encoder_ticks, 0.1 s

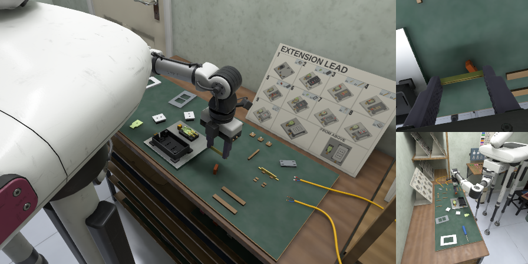R joints -30 96 81 130 -100 -94 102, 537 -208 90, 1 1 -100, -39 -92 -1, 51. Torso joints 546. Base. Camera -12 -348 636, 71 26 -65, 37 -93 2
1705,3137,2971,3529,916,983,3213,51,546,0,0,2048

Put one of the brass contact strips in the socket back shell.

1568,3126,2956,3587,904,967,3287,41,546,0,0,2048
